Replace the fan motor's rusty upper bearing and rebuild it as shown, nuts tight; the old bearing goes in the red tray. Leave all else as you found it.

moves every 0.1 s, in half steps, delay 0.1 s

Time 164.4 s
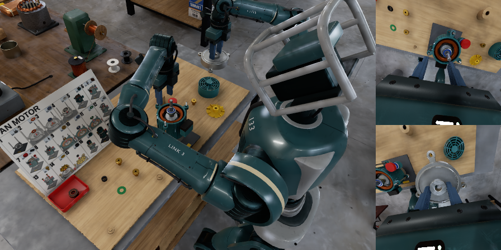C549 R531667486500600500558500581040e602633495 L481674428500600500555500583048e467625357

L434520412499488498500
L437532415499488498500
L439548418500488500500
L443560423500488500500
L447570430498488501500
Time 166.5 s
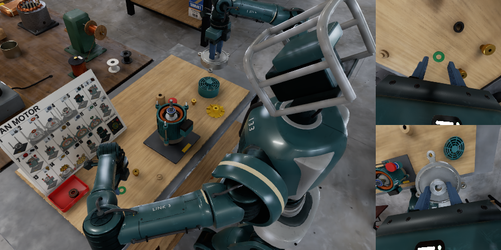C549 R530667486500600500558500581040e602633495 L443736376500600500526500597048e459654307

L500534500e498508511
L500534500
L500524500
L500518500
L500516500
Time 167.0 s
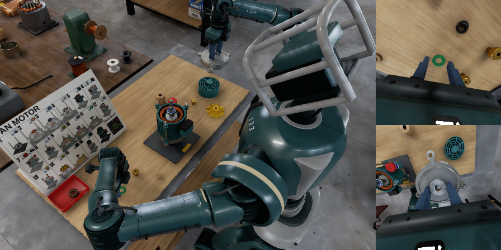C549 R530667486500600500558500581040e602633495 L443743376500600500526500597045e458656309

L500510500
hold
hold
L500502500500498500479
hold
hold
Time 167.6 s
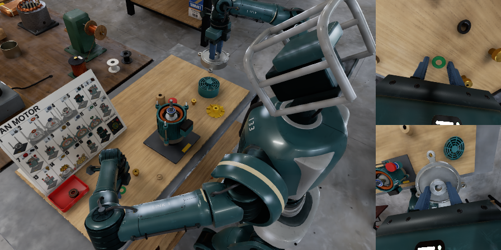C549 R530667486500600500558500581040e602633495 L443744376500600500525500597037e458657310

hold
hold
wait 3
L500470500500502500500
L501436502500504500500
L506412508500506500500
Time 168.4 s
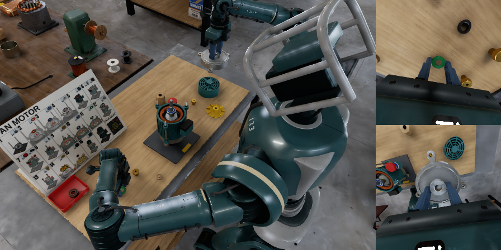C549 R530667486500600500558500581040e602633495 L443742376500600500525500597033e458656309

L512406513500508500500
L521406526500510500500
Re500500500 L531410540500510500500e495460521
L537414548499512498500
L538416549499512498500
